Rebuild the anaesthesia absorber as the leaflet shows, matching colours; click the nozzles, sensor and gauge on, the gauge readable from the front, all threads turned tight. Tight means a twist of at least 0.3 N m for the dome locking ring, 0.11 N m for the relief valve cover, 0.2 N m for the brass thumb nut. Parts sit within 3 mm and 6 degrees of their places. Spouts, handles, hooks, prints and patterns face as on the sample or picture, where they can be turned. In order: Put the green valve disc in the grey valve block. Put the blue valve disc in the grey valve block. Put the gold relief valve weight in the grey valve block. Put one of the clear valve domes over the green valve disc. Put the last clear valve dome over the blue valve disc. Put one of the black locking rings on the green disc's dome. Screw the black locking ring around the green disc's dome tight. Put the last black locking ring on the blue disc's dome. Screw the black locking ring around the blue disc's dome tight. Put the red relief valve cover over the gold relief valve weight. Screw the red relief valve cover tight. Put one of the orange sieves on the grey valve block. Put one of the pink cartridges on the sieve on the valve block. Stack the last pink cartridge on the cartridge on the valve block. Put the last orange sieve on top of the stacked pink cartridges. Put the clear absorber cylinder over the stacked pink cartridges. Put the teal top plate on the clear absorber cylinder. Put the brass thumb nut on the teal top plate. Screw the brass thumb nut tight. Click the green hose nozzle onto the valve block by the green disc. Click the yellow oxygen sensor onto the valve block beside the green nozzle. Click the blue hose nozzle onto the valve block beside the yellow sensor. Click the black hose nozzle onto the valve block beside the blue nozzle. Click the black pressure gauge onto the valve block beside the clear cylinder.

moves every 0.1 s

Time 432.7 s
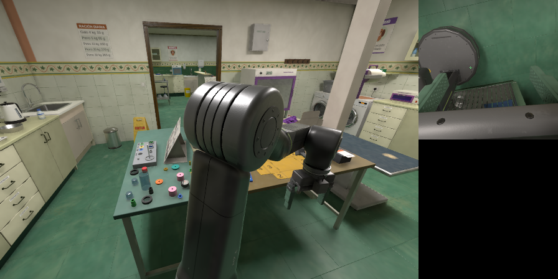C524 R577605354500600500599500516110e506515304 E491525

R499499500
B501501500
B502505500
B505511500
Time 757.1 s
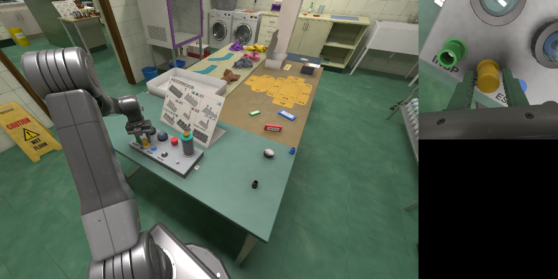C545 R414657406500600500599500514037e424536337 E448545

hold
R500499499500500500463
hold
hold
hold
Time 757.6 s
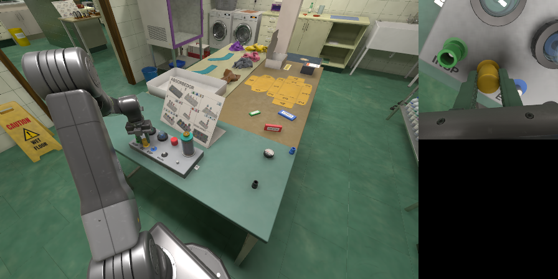C545 R414657406500600500599500514027e424536337 E448545

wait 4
R500498498
hold
R500497498
hold
hold
R500497499500500500516
hold
hold
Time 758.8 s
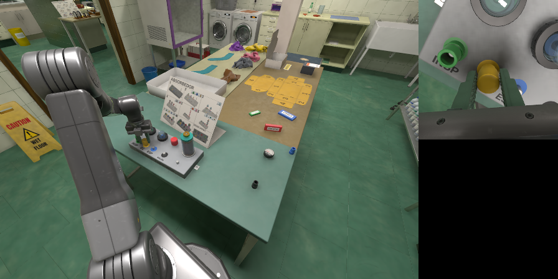C545 R414656406500600500599500514040e424536337 E448545

hold
hold
hold
R501495498
R501486498
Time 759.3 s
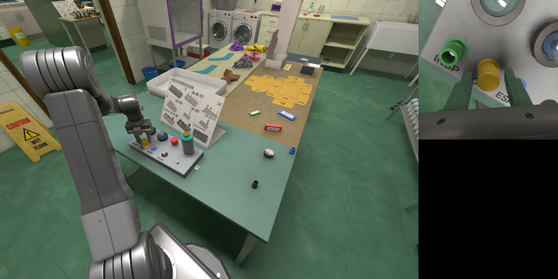C545 R414656406500600500599500514042e424535337 E448545

R502473498500500500497
R505461499501501500500
R517458499
R533463498501502500500
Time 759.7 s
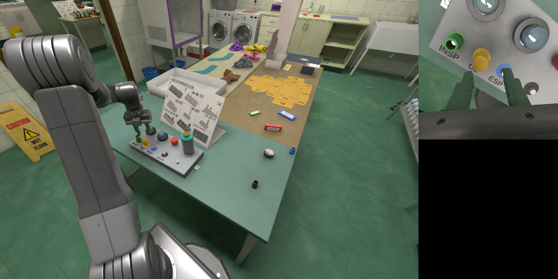C545 R419640406500600501599500513039e428529330 E448545

R545471498501503500500
R550475498502503500500
R551476497502503500500
R551476497501503500500
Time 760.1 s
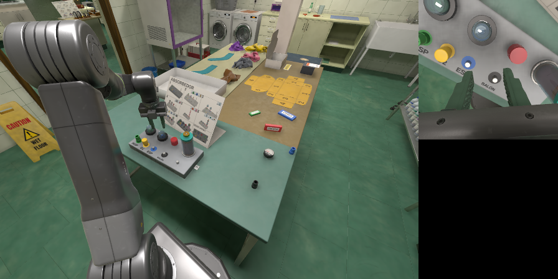C545 R437630405500600503600500509039e439522324 E448545

R551477497501503500500
R552479497502503500500
R553483497502503500500
R554490497502502499500
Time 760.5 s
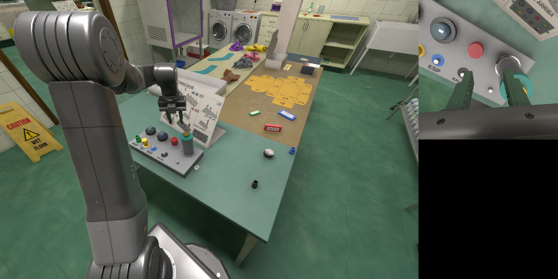C545 R463621404499600506600501504039e449519320 E448545

R555496498502502499500
R556499498501503500500
R556501498501503500500
R556505497502503499500
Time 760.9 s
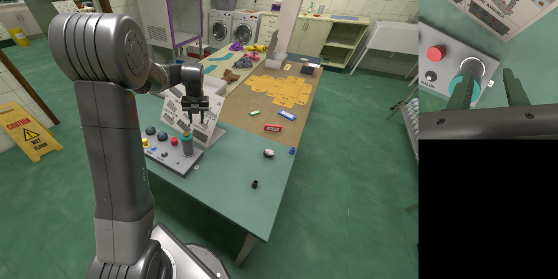C545 R486621404499600508600501501039e458520321 E448545

R555508497502503499500
R554511497502503499500
R553512498502503500500
R553513498501503500500
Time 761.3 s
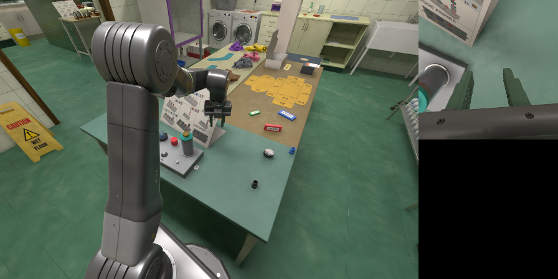C545 R507626403500599510600500497039e469523324 E448545

R554513498501503499500
R554513497502503499500
R554512497502503499500
R554512498502502499500
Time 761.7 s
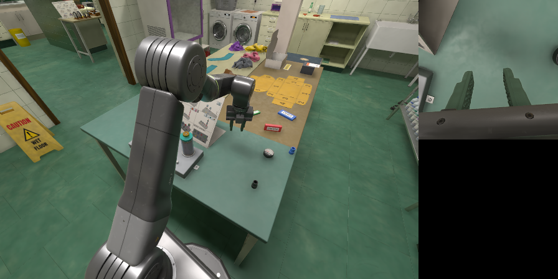C545 R533632402501599513600500492039e481529329 E448545

R554513498502502499500
R553513498502503500500
R553512498502503500500
R554512498502503499500
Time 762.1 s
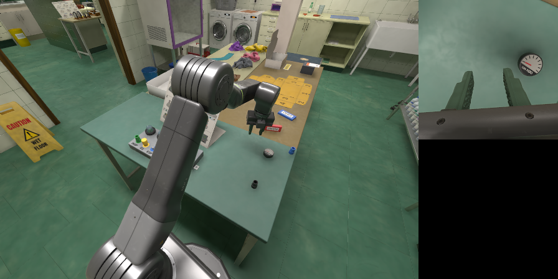C545 R557638401501599515599501489039e494538333 E448545

R554513497502503499500
R553513498501503499500
R553512498501503499500
R553512498502503499500
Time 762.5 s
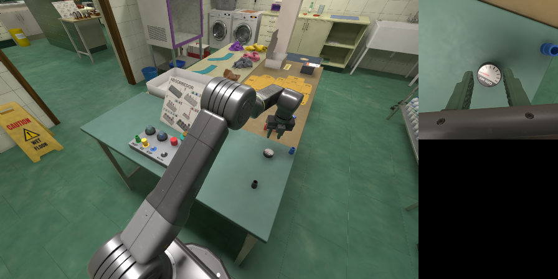C545 R580643401503599517599500484039e508551336 E448545

R553513498502503499500
R553513498502503499500
R550515498502502499500
R545519498502503499500
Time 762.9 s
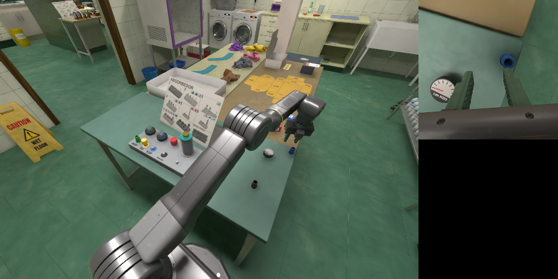C545 R600649400503598519598500481039e522571337 E448545

R532522499
R516522500501501499500
R504515500501501499500
hold
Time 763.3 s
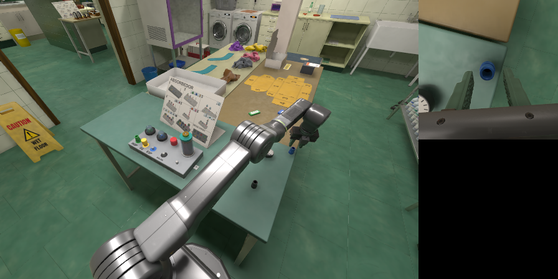C545 R609658399505598520598500478039e528586338 E448545

hold
R499499500
hold
hold
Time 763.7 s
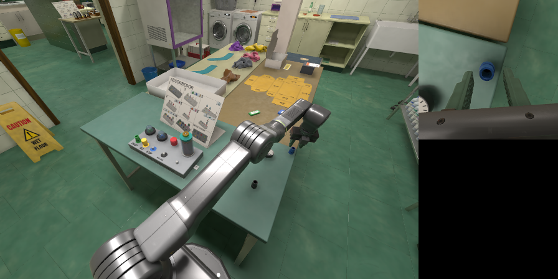C545 R609658400505598520598500478039e528586338 E448545

R498507500
R498516500
R498520500
R498517500
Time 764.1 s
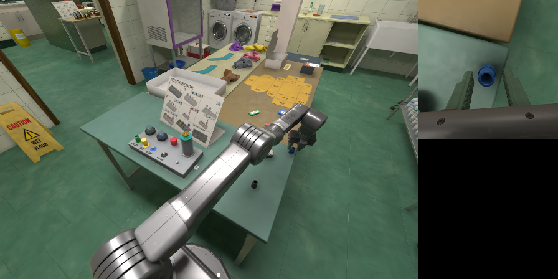C545 R609664400505598520598500478039e529589339 E448545

R498510499
R498504499
hold
R498499500500500500461
hold
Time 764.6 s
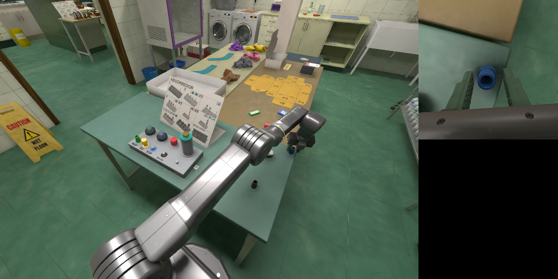C545 R609667400505598520598500478039e529590339 E448545

hold
hold
R499499499
hold
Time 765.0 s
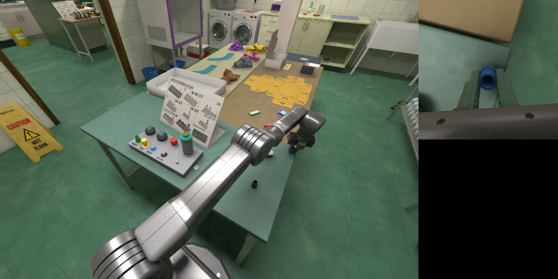C545 R609667400505598520598500478021e529590339 E448545

hold
hold
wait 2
R497499500
R496499500
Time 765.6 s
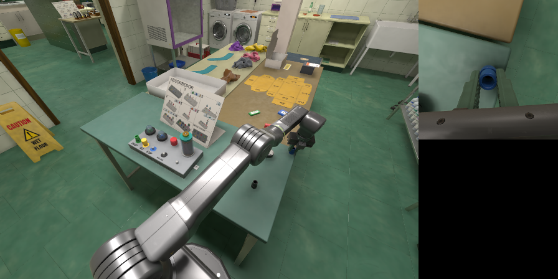C545 R609667400505598520598500478021e529590339 E448545

hold
hold
hold
R496491500
R492482500
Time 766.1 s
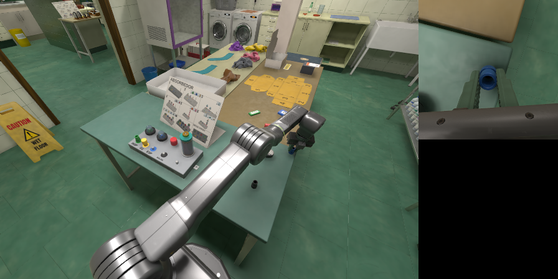C545 R608666400505598520598500478020e528588339 E448545

R479475499500499500500
R465474499500498500500
R454475499500498500500
R449479499500498500500
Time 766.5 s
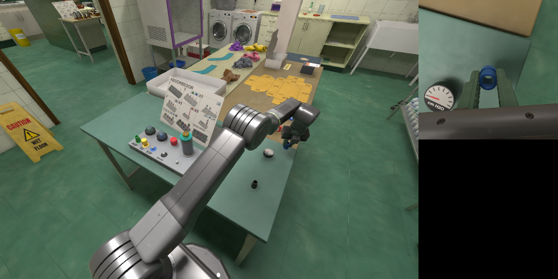C545 R596656400504598521598500480020e520568337 E448545

R447481499500498500500
R446481499500497500500
R446481499499497501500
R446482499499498501500
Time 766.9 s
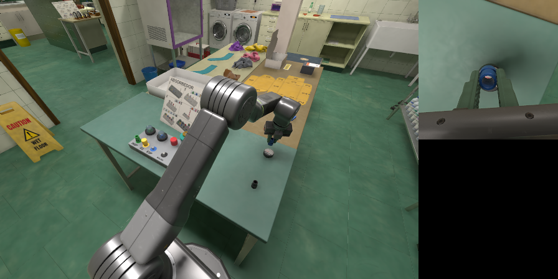C545 R576649400504598521599499483020e507548334 E448545

R446483499500498500500
R446482499500497500500
R447482499
R447482499500498501500
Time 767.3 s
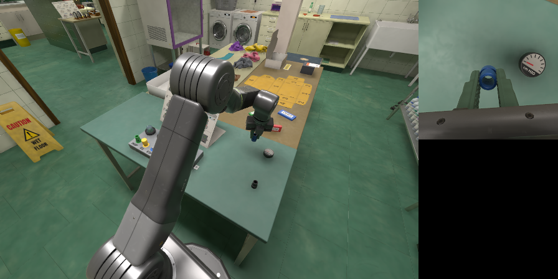C545 R551641399503598521599500487020e493535330 E448545

R447483499500497500500
R446482499500497500500
R446482500
R447482499500498501500
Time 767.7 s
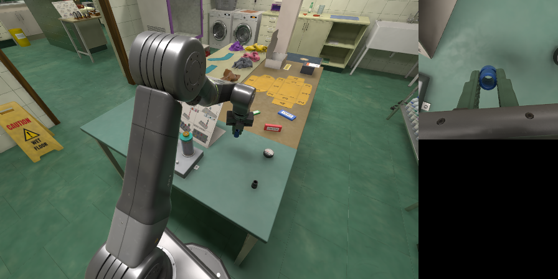C545 R528633400503598521600499490020e479526325 E448545

R447483499499497501500
R447483499500497500500
R447482499500498500500
R447482499500498500500
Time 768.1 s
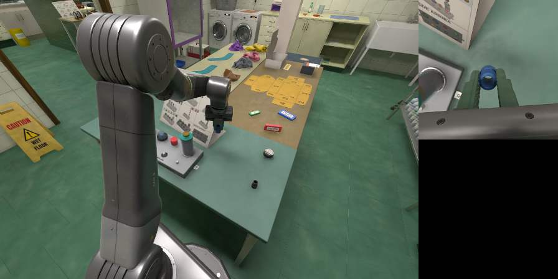C545 R506626399502598521600499494020e467519318 E448545

R447482499500497501500
R447483499500497501500
R446485499500498500500
R445489499500498500500
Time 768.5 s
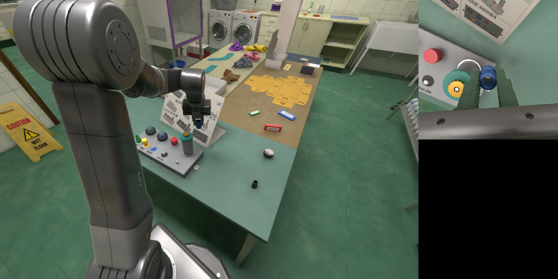C545 R483619399501598521600499497020e457514311 E448545

R445495499500497501500
R446503498500497501500
R449515498500498500500
R452525499500498500500
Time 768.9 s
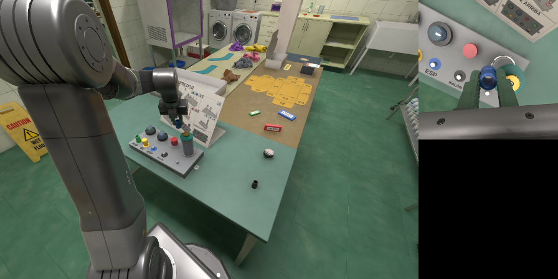C545 R460621399500598521600499501020e449514310 E448545

R455531499500497501500
R457534499500497501500
R457534498
R457534498501498500500
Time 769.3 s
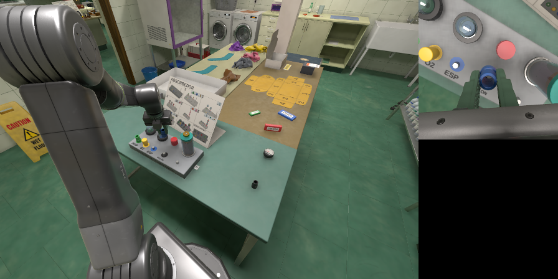C545 R444633399499598520600500504020e441518317 E448545

R460532498501497500500
R465531498
R475525499500499501500
R485518499500499501500
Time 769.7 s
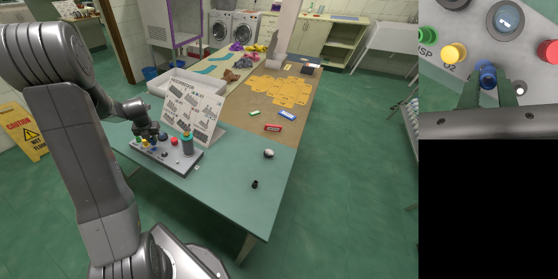C545 R427648399499598521600500507020e433523324 E448545

R494509498
hold
hold
hold
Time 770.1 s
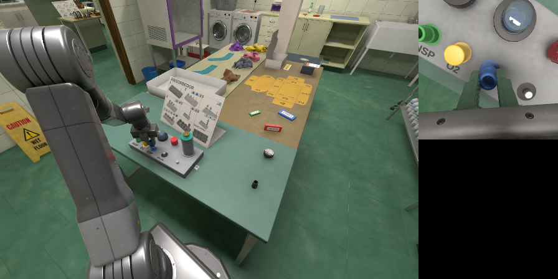C545 R425651399498598521600500508020e431524325 E448545

hold
hold
R501499499
hold
R501499499
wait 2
R500502498
R500505498
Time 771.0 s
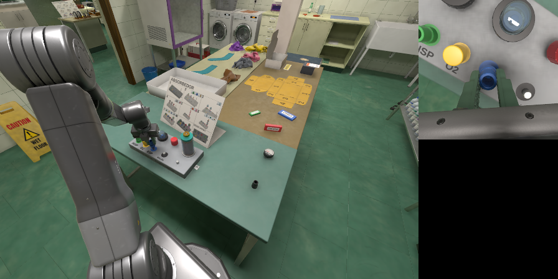C545 R425651399498598521600500508020e431525326 E448545

R500507498
R500506499
hold
hold
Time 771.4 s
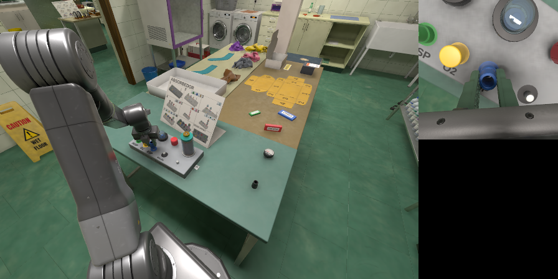C545 R425654399498598521600500508021e431526327 E448545

hold
R501503498
R501506498
R500508499
